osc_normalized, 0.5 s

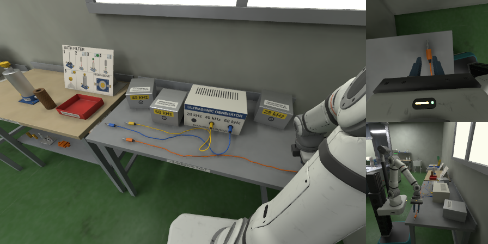R 359 -291 55, -6 -41 -91, -99 17 -1, 28. Base. Camera 6 159 576, 72 8 -69, 11 -99 0

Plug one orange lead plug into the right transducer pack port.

[-0.044, -0.057, -0.137, 0.000, 0.000, 0.068, 0.48, 0.000, 0.000, 0.000]
